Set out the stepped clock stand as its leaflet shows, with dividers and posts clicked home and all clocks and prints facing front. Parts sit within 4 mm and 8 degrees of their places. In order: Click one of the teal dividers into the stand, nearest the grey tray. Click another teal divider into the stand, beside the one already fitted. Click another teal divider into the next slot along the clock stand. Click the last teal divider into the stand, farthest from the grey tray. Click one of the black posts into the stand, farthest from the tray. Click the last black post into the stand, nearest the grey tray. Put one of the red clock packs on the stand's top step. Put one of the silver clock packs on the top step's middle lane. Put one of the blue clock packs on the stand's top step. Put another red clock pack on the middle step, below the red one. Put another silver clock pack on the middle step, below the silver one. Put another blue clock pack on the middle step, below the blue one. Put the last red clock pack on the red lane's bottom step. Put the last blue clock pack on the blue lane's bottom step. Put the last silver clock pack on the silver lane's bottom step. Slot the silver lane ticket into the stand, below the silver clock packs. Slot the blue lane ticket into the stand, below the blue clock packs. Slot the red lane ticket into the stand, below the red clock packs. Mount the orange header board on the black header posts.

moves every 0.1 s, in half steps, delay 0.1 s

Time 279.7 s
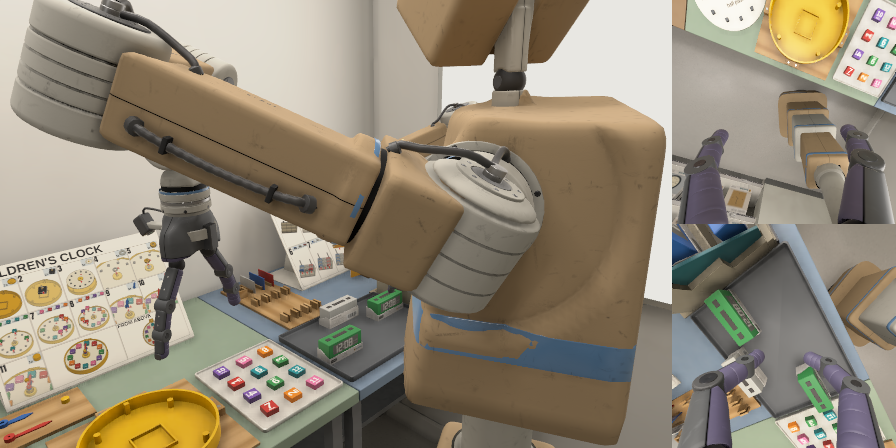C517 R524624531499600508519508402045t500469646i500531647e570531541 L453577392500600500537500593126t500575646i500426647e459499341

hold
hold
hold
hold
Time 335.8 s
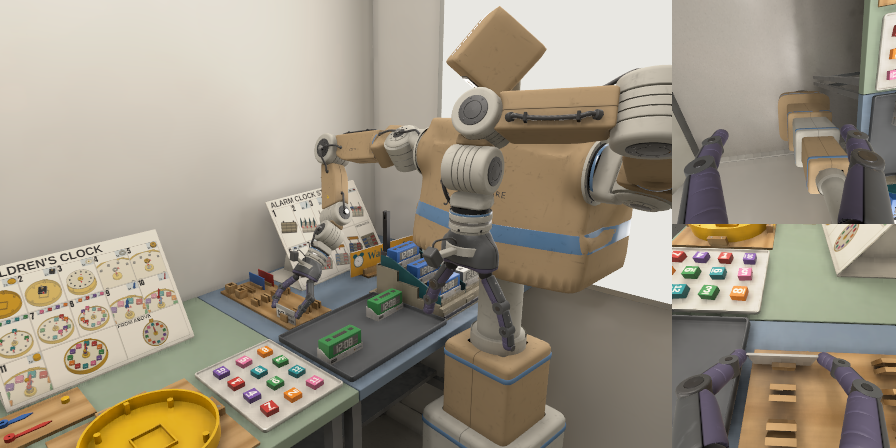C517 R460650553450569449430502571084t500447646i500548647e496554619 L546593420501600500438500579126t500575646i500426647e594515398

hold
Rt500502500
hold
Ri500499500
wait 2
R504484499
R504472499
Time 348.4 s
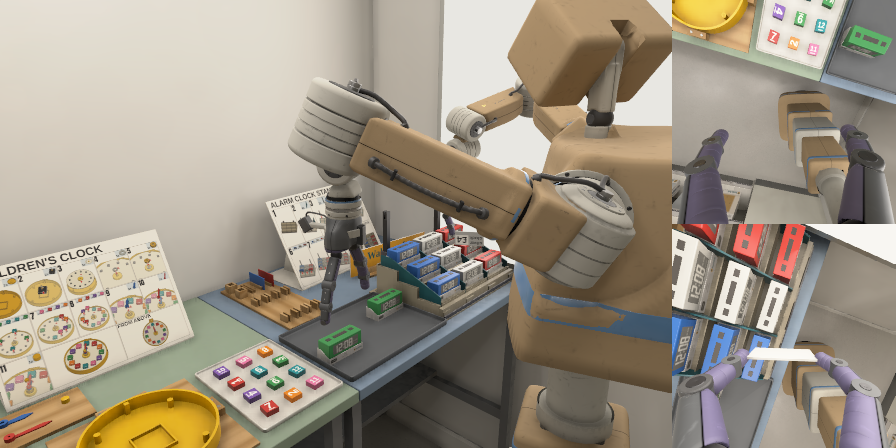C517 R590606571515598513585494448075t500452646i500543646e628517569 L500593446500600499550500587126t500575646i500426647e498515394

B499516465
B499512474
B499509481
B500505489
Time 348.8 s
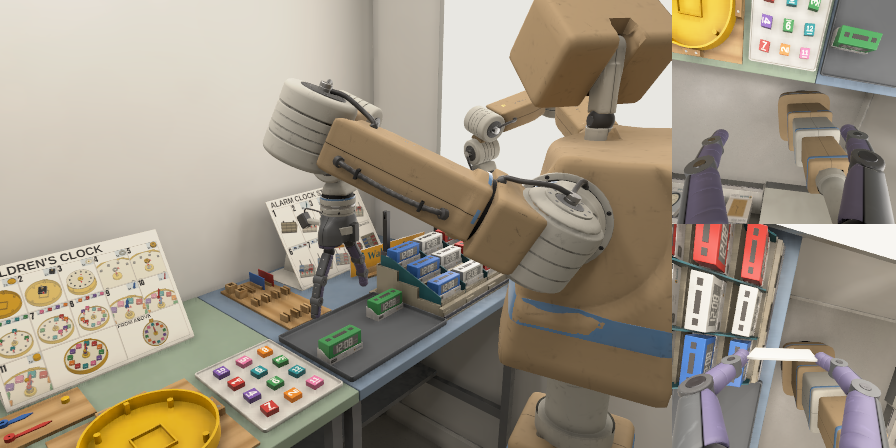C517 R598606567516598511580494441075t500452646i500543646e635516562 L499593449500600499557500582126t500575646i500426647e493515397

hold
hold
hold
hold
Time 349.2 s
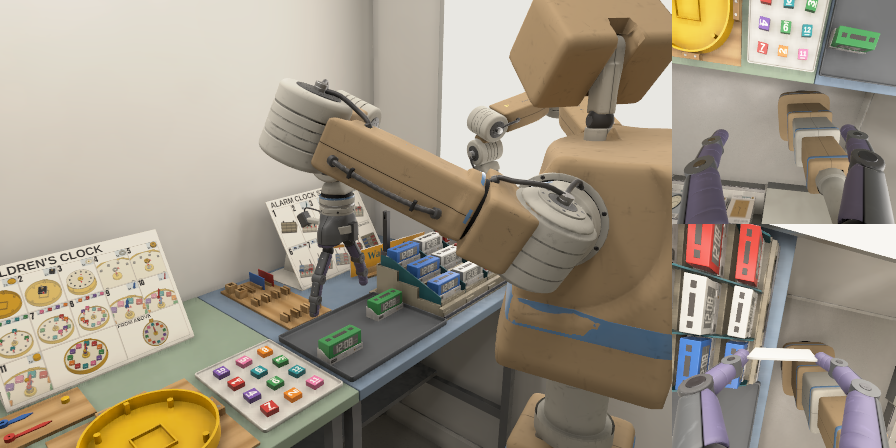C517 R600606566516598511580494440075t500452646i500543646e637516561 L499593450500600499558500582126t500575646i500426647e491515398

hold
R502498502500486500500
R504500511500472498500
R507502517500458498500
R509504522502446498500
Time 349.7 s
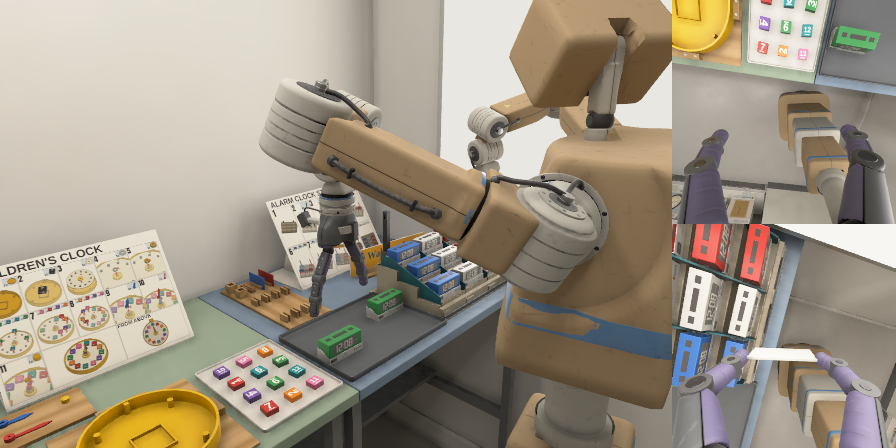C517 R600607568515598513587493452075t500452646i500543646e638517561 L499593450500600500558500582126t500575646i500426647e491515398

R509504522503440496500
R507504521503440496500
R505504521503440496500e518506501
R503504519502442498500e520506499
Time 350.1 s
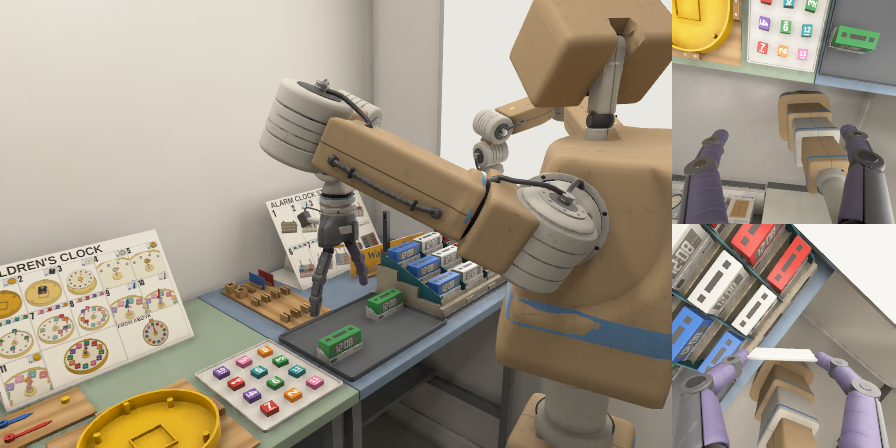C517 R601608573511598519599491488075t500452646i500543646e642519561 L499593450500600500558500582126t500575646i500426647e491515398

R501502516502440498500
R500504514502440498500
R498506512504440499500
R496510510504440499500e529536507
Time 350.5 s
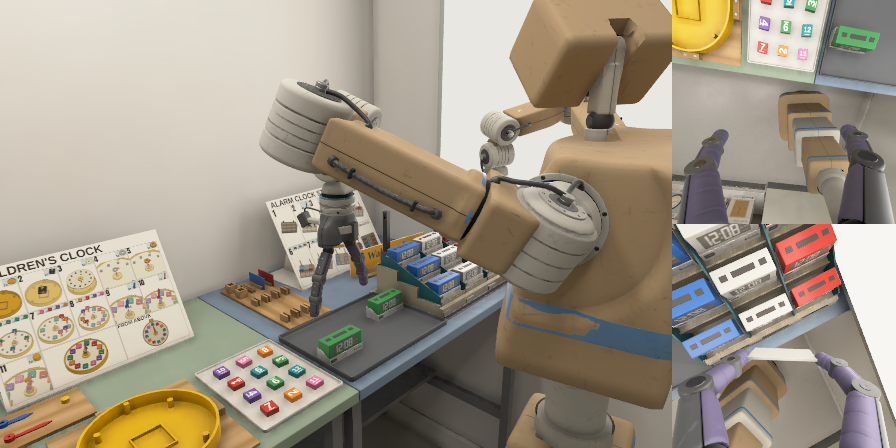C517 R601610578502597524592489538075t500452646i500543646e650523562 L499593450500600500558500582126t500575646i500426647e491515398

R497526506504448499500e525548510
R499548506502458498500e517554511
R500572502502476500500e504558511
R500584498e494556511
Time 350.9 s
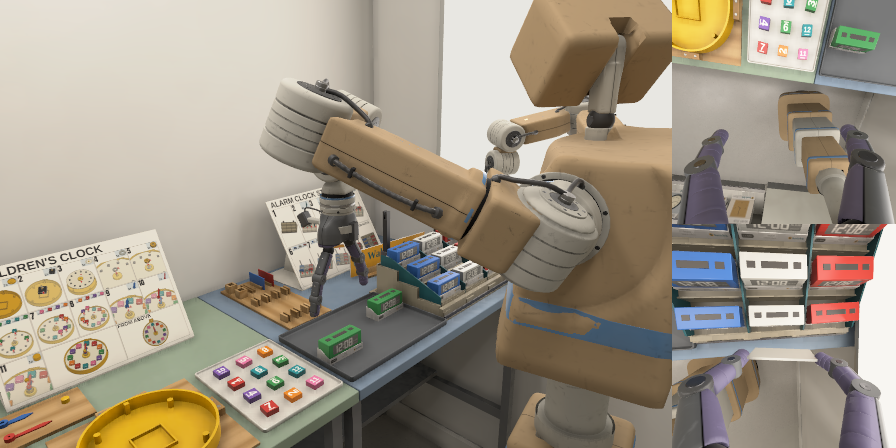C517 R600617580495597525575487565075t500452646i500543646e653531563 L499593450500600500558500582126t500575646i500426647e491515398

R501578496e493550509
R501568496e491542507
R501552496e491532505
R501532496e495524503
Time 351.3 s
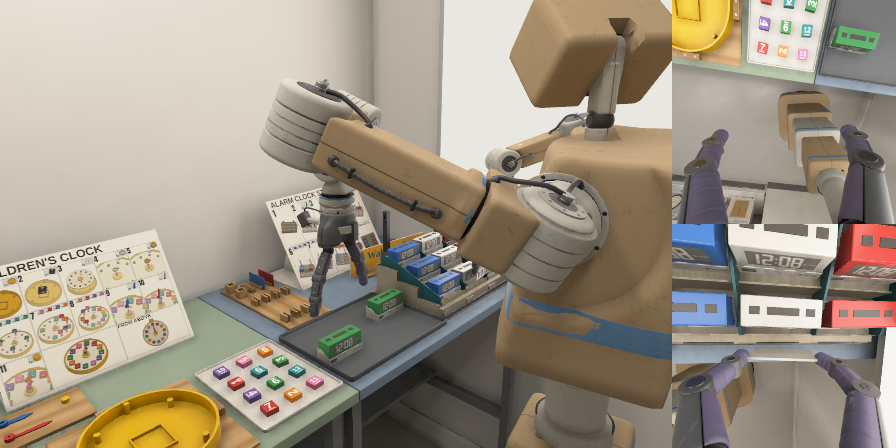C517 R600634581494597525572487568075t500452646i500543646e652542565 L499593450500600500558500582126t500575646i500426647e491515398

R501516496
hold
hold
R501496496
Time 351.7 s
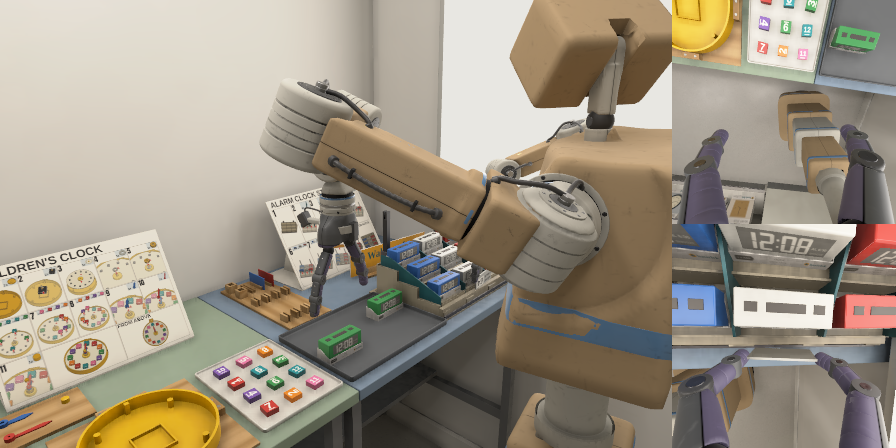C517 R601639581493597525573487568075t500452646i500543646e652545565 L499593450500600500558500582126t500575646i500426647e491515398

hold
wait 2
R511504480492510497500
R523514457483524491500
R536522439476536488500
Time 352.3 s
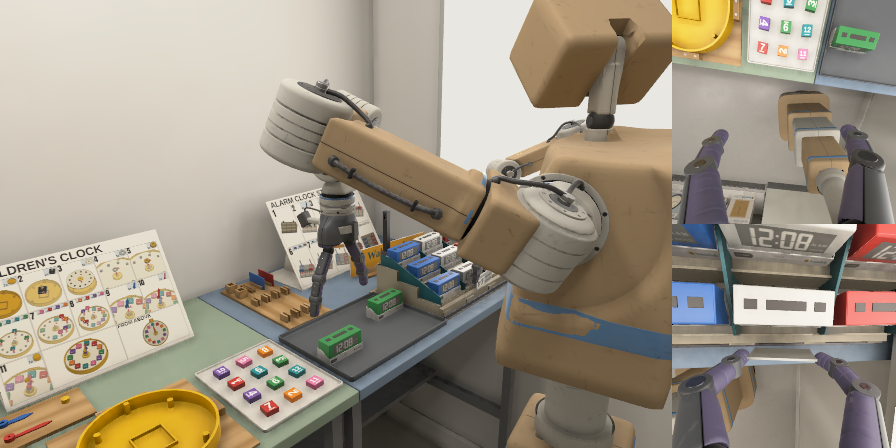C517 R602641578496598521576489564075t500452646i500543646e650545566 L499593450500600499558500582126t500575646i500426647e491515398

R542526426470544485500
R539526417466548484500
R532524416464550484500
R519520416463550490500
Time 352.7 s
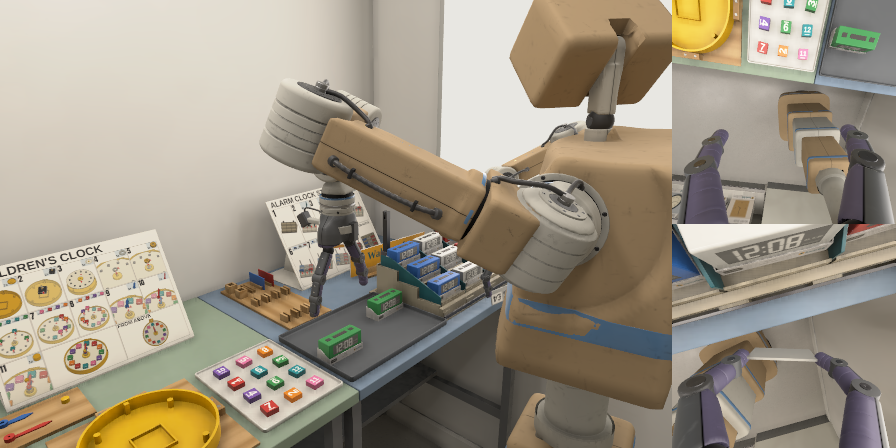C517 R611647561510599498592492538075t500452646i500543646e647548566 L499593450500600499558500582126t500575646i500426647e491515398

R508516414462550496500
R493508414462550500500
R481502418461548502500
R470494422461550504500
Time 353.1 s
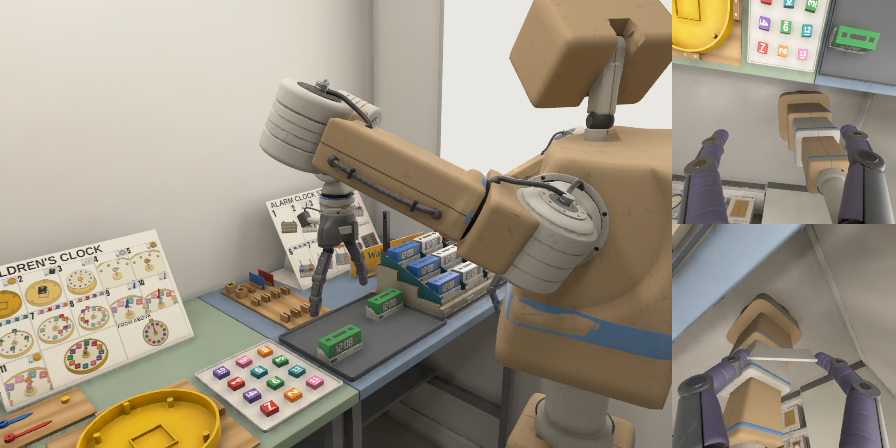C517 R612650545508595471599494508075t500452646i500543646e649551566 L499593450500600499558500582126t500575646i500426647e491515398

R461484429462550508500
R449472439463550514500
R443466449465548517500
R444464459469544515500
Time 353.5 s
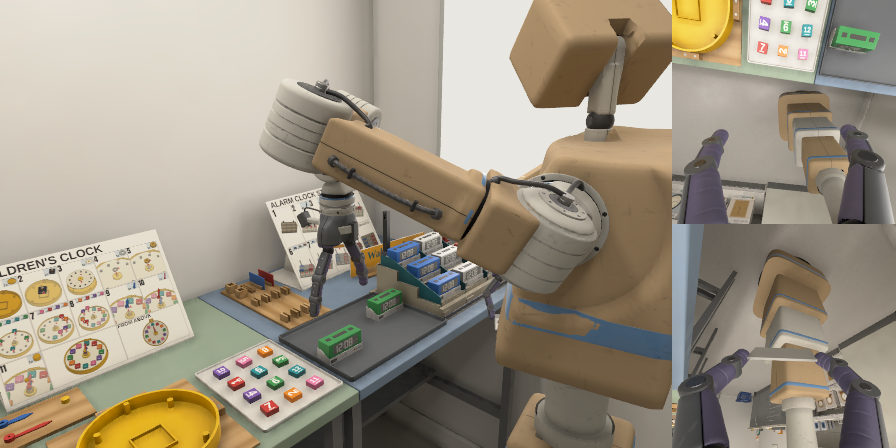C517 R603647530488584447596496473075t500452646i500543646e655554564 L499593450500600499558500582126t500575646i500426647e491515398

R449466466473538514500
R462474474482528513500
R473480480486520510500
R485486490493512505500
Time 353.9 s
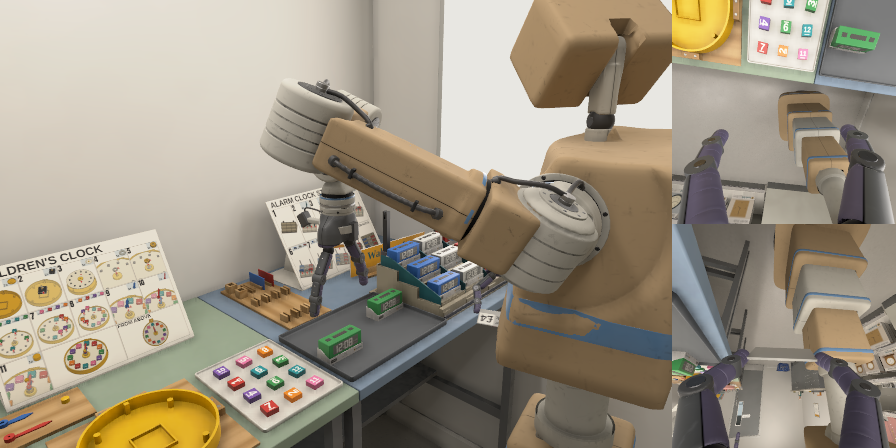C517 R591641522465571438586497448075t500452646i500543646e660555563 L499593450500600500558500582126t500575646i500426647e491515398

hold
R498496498500502502500
hold
hold
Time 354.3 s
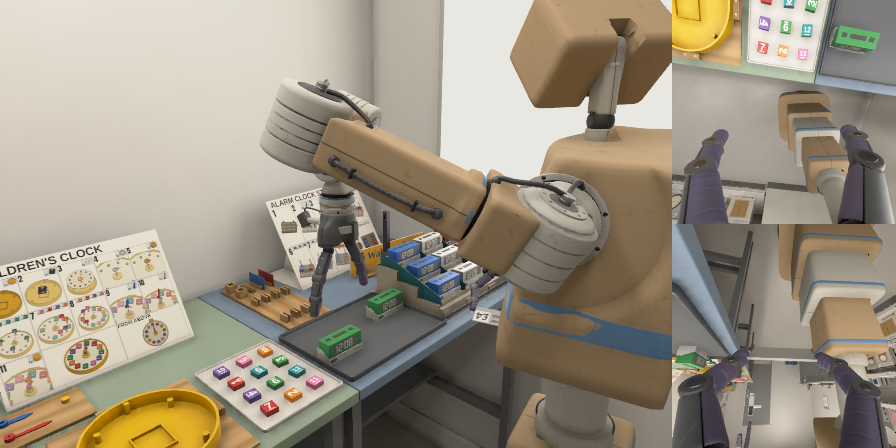C517 R589639521460568438583497444075t500452646i500543646e661555562 L499593450500600499558500582126t500575646i500426647e491515398

B501501501
B506507510
B515518527
B524530543
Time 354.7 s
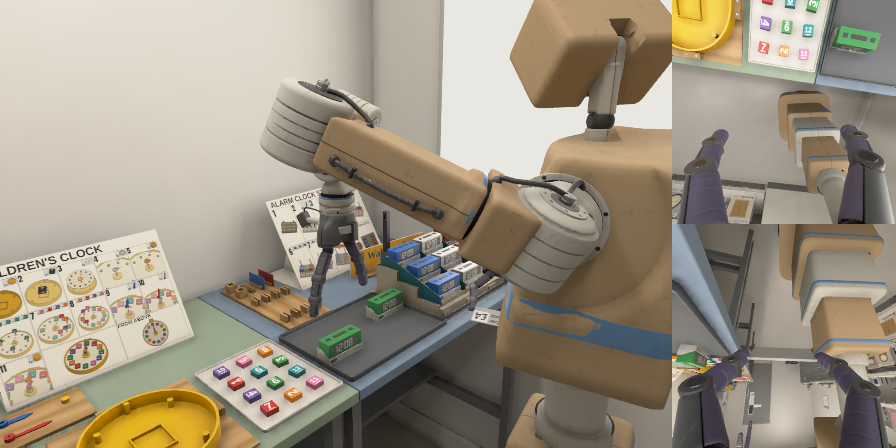C517 R586639520461567437584497445075t500452646i500543646e652555563 L497593447500600499556501583126t500575646i500426647e488516392

B530538554
B532541558
B530538554
B524529542
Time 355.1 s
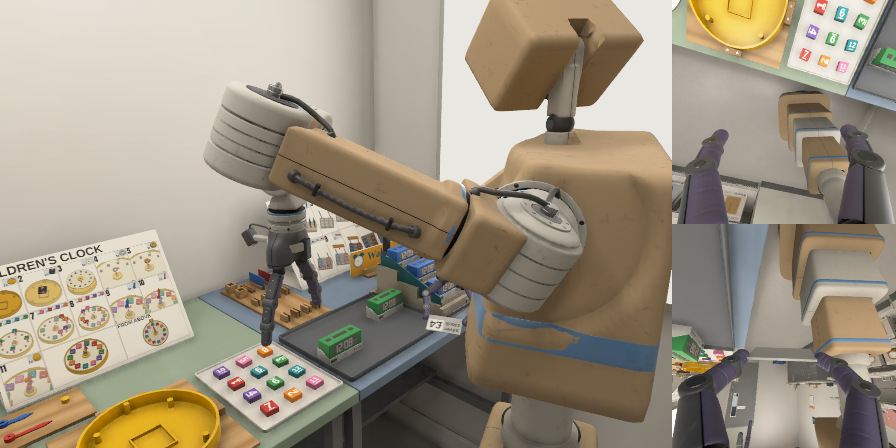C517 R550639510472568432591497460075t500452646i500543646e610555563 L474594423501600500542500591126t500575646i500426647e476516368

B513516524
hold
hold
hold
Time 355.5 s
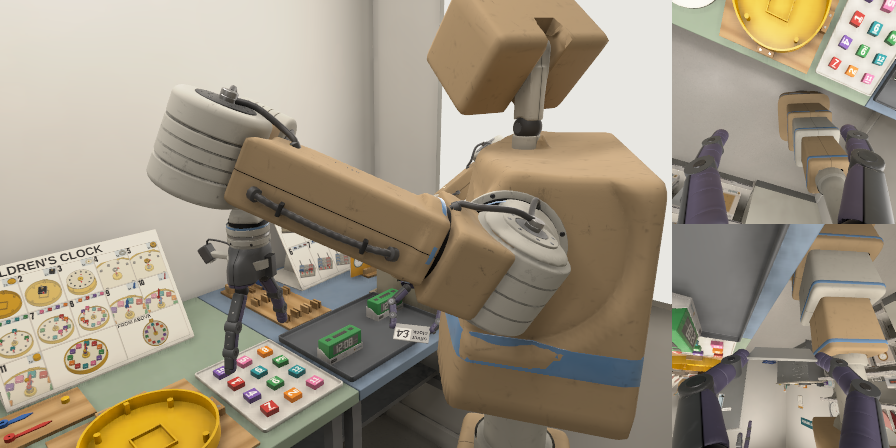C517 R539639504476568430594497465075t500452646i500543646e601555562 L469593413500600500536500593126t500575646i500426647e474515362

hold
hold
hold
hold
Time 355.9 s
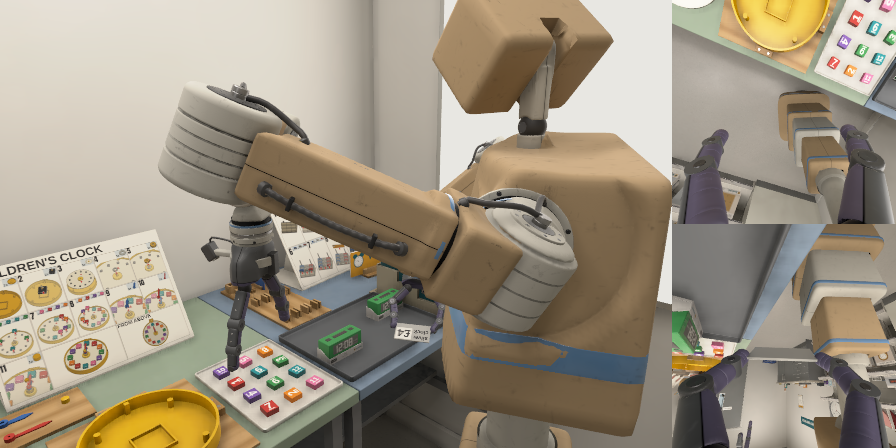C517 R539639505476568430594497465075t500452646i500543646e600555562 L468593414500600500536500593126t500575646i500426647e474516362

hold
hold
hold
R478498500495508502500
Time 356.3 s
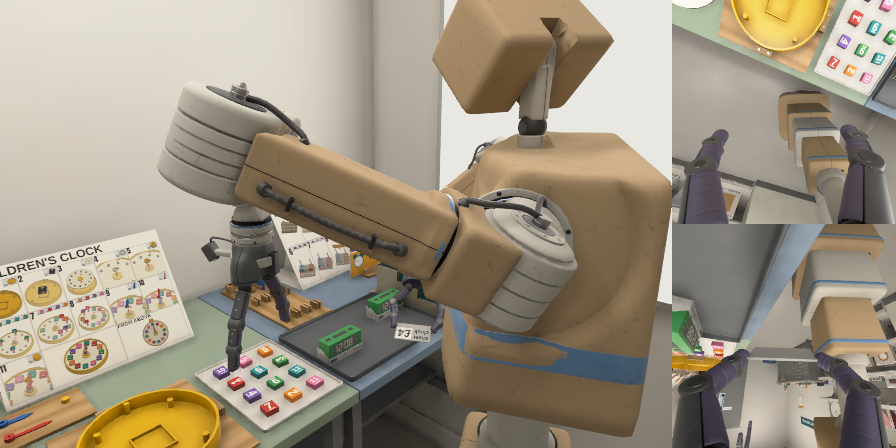C517 R540639505476568430594497465075t500452646i500543646e600555562 L469593414500600499536500593126t500575646i500426647e474515362

R455498505489518506500
R433498511483528510500
R418498515481534514500
R413498522480536516500
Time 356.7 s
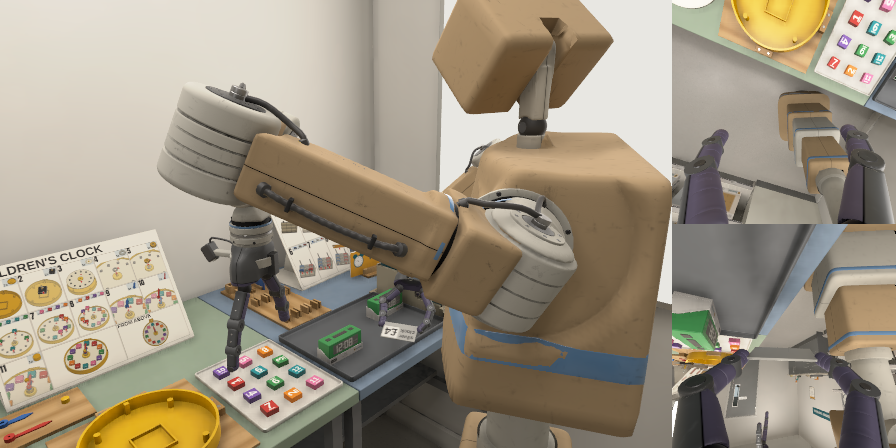C517 R528639507462559429588498452075t500452646i500543646e597559562 L469593414500600500536500593126t500575646i500426647e474515362

R415496527480536517500
R427496528484532517500
R441494527487528514500
R456494523491522511500
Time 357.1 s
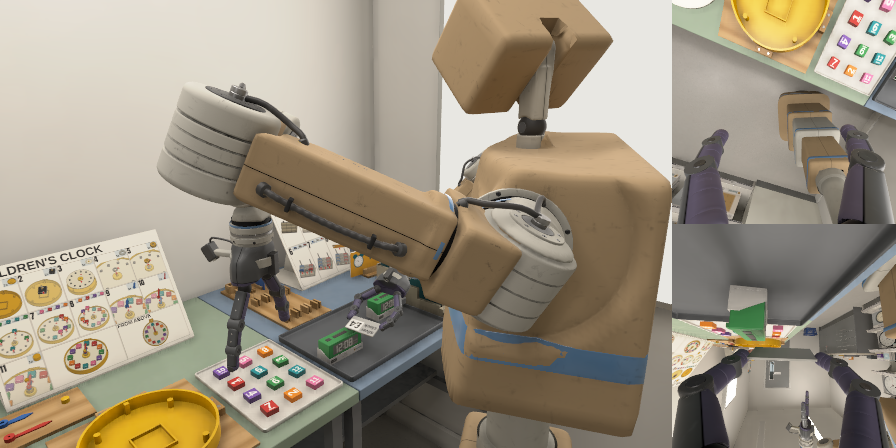C517 R512639512442546432576499435075t500452646i500543646e593564561 L469593414500600500536500593126t500575646i500426647e474515362

R470496515494516508500
R482496506496510505500
hold
hold
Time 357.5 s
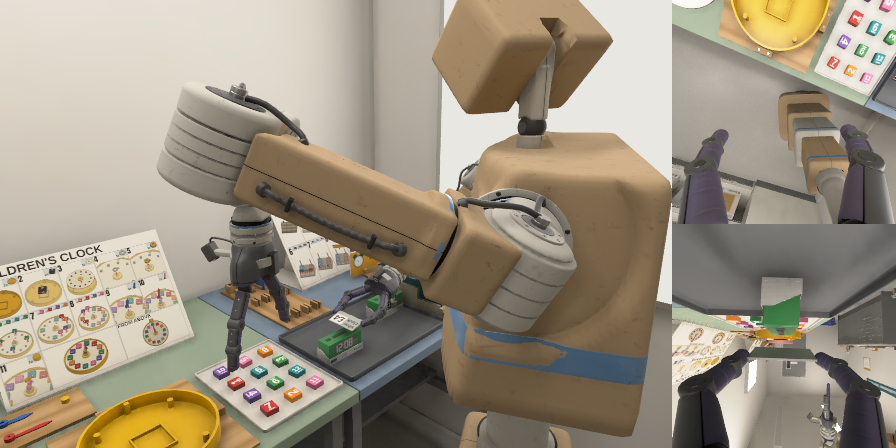C517 R504638516432538437568499426075t500452646i500543646e592568560 L469593414500600500536500593126t500575646i500426647e474515362

hold
hold
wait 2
R500508500
R500518500
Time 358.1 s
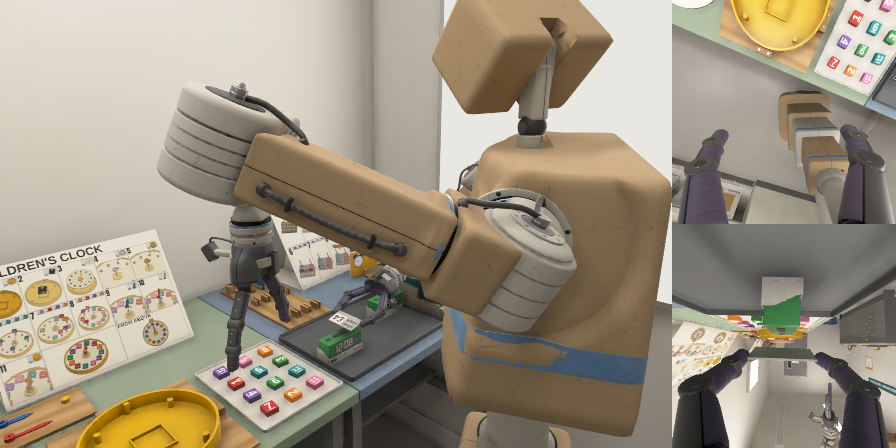C517 R504638516432538438567499426075t500452646i500543646e591568560 L469593414500600500536500593126t500575646i500426647e474515362

R501520498
R501516498
R501512498
R501508498
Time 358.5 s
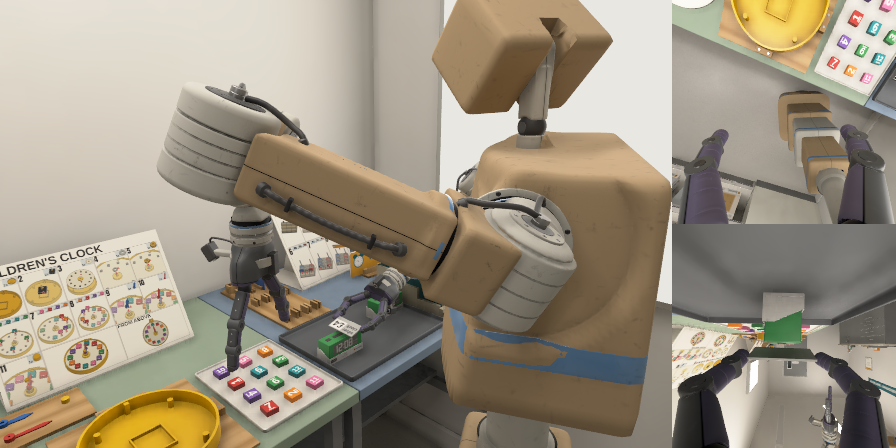C517 R504643517432538438567499426075t500452646i500543646e590571559 L469593414500600500536500593126t500575646i500426647e474515362

hold
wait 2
Rt500505500i500493500
Rt500501500i500500501
Rt500498500i500502500
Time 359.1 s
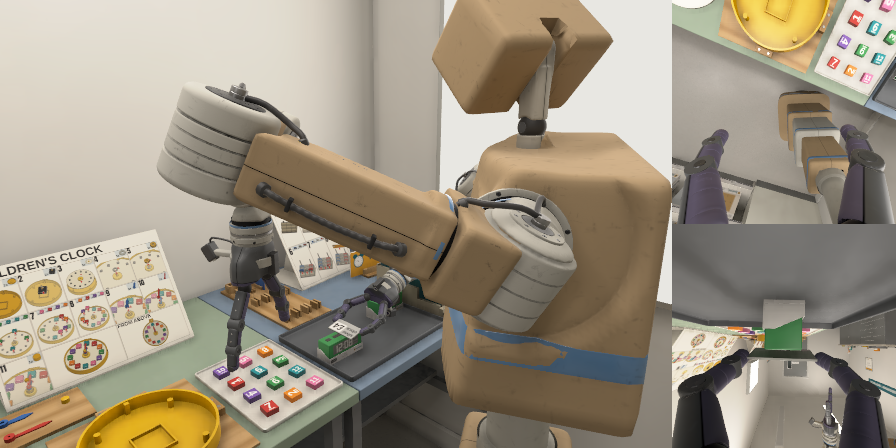C517 R504644517432538438567499426075t500452646i500543647e589571559 L469593414500600500536500593126t500575646i500426647e474515362

Rt500495500i500504500
Rt500493500i500508499
Rt500495500
Rt500499500i500505500
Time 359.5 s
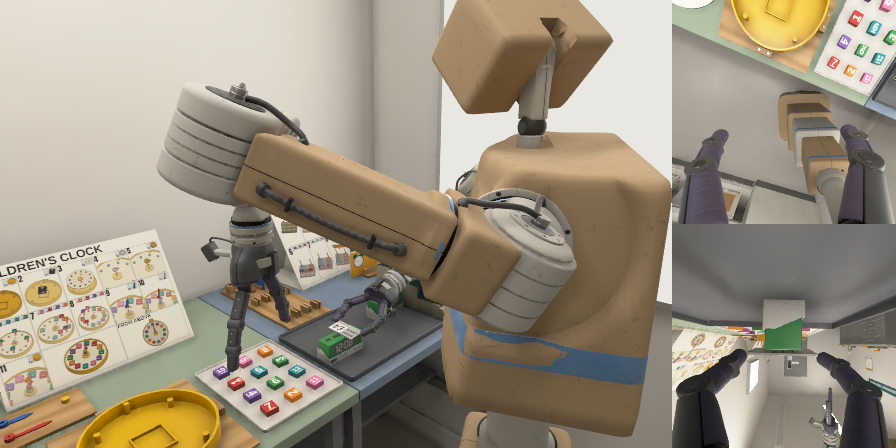C517 R504644517432538438567499426087t500446646i500549647e589571559 L469593414500600500536500593126t500575646i500426647e474515362

Rt500502500
hold
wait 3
R502484496
R502472496502500501500
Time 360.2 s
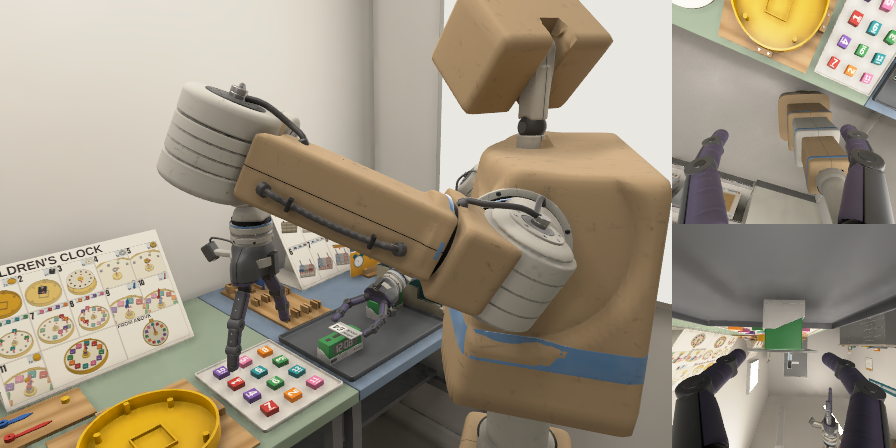C517 R504643517432538438567499426089t500447646i500553647e590571559 L469593414500600499536500593126t500575646i500426647e474515362

R498470495506500496500
R494474493511500489500e492468510
R493482491522500474500e485458511
R491486490533498462500
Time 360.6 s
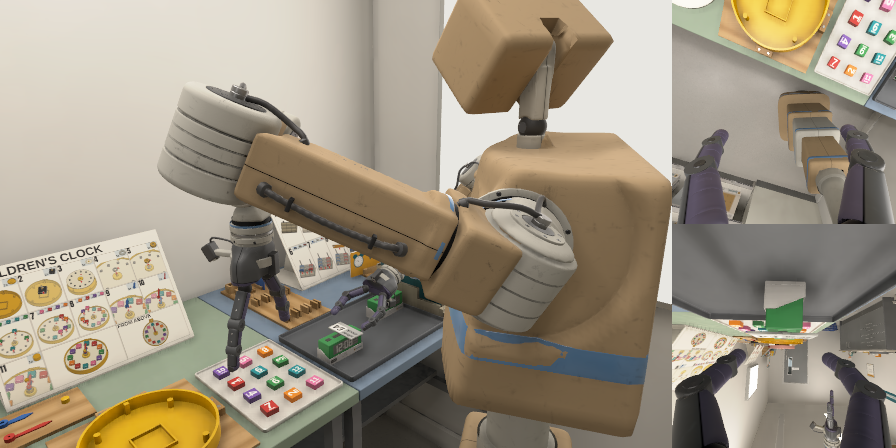C517 R503639516434546441567499426089t500447646i500553647e591566561 L469593414500600499536500593126t500575646i500426647e474515362

R492490488541498454500
R490490487544498451500
R490490487546498452500
R488492486546498452500
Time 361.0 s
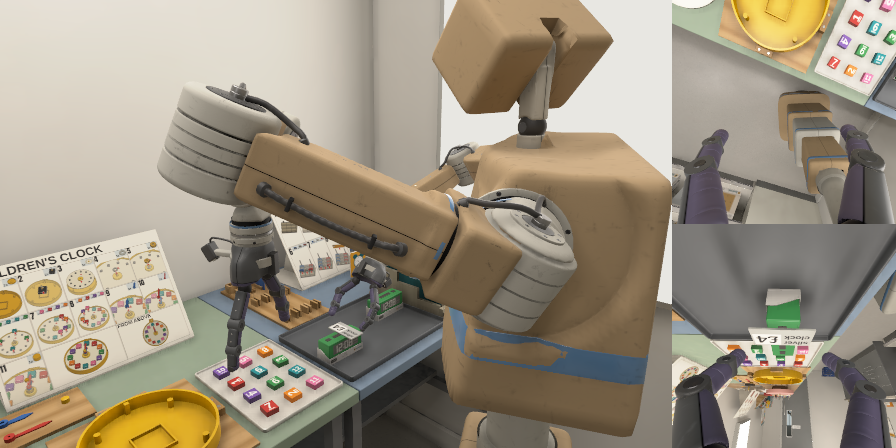C517 R501638514456580459567499426089t500447646i500553647e581557562 L469593414500600499536500593126t500575646i500426647e474515362

R486492487544498451500
R484492487545498450500e336450420
R487494484546500452500
R488492482546500452500e355464371
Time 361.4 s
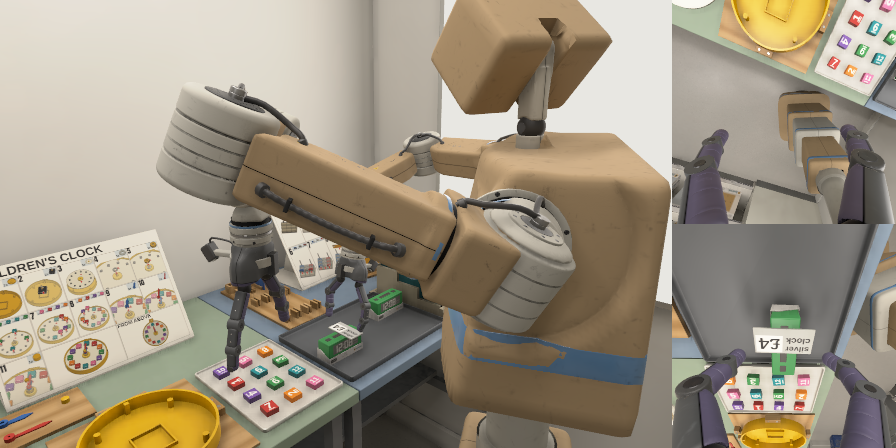C517 R499638513488598488568500427089t500447646i500553647e553548552 L469593414500600499536501593126t500575646i500426647e474515362

R490494483540500456500e378468362
R491496485535500463500e403474355
R494496489527500472500e434488374
R495496491521500481500e456502403
